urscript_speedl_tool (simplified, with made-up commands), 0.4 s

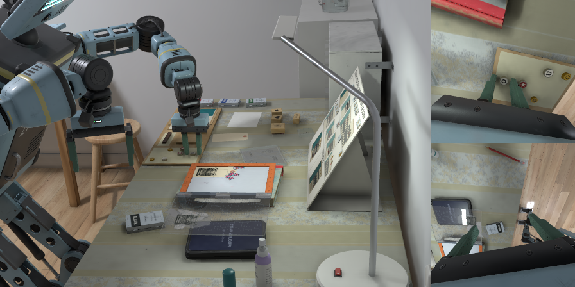R -290 555 1218, -2 100 -2, -98 -2 -18, 110. L -129 783 1769, -1 100 1, -98 -1 17, 30. Base. Camera 808, -3 40 92, 100 7 0

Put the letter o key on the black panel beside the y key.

right: speedl(in_tool([0.000, 0.000, 0.000, 0.00, 0.00, 0.00]), a=5)
right: rq_move(0)
left: speedl(in_tool([0.001, 0.000, 0.004, 0.00, 0.00, 0.00]), a=5)
left: rq_move(255)
set_base([0.000, 0.000, 0.000])
